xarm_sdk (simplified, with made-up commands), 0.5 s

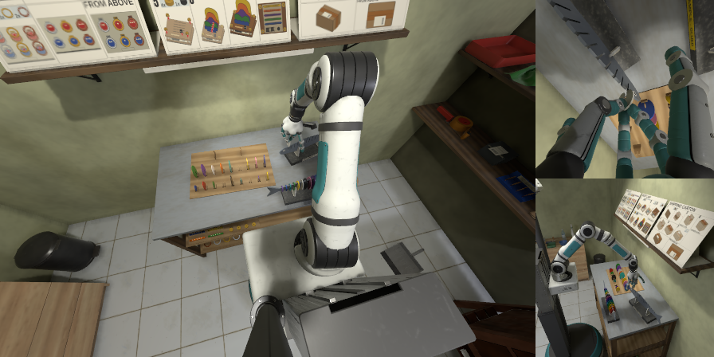R 626 -101 190, 8 5 -100, -20 98 3, 2, tips 0 -8 146, 89 -29 145, 6 7 147, -6 7 147, -89 -29 145. Base. Head -14 59. Camera 9 170 897, 50 -12 -86, -24 -97 0
arm.set_servo_cartesian([625.8, -101.1, 189.6, 178.0, 5.4, -168.7])
arm.set_gripper_position(10)
arm.move_thumb(0.0, -7.8, 146.3)
arm.move_index(89.4, -29.0, 145.3)
arm.move_middle(6.3, 7.3, 147.3)
arm.move_ring(-6.2, 6.9, 146.6)
arm.move_little(-89.0, -28.7, 145.2)
base.move(0.0, 0.0, 0.0)
head.move(-13.9, 59.2)

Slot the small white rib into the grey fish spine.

arm.set_servo_cartesian([624.5, -100.2, 181.6, 179.8, 4.4, -167.6])
arm.set_gripper_position(0)
arm.move_thumb(0.0, -1.7, 143.2)
arm.move_index(89.4, -29.2, 145.3)
arm.move_middle(1.3, 2.1, 143.6)
arm.move_ring(-1.2, 0.4, 141.9)
arm.move_little(-88.8, -28.8, 145.3)
base.move(-0.1, 0.2, 0.0)
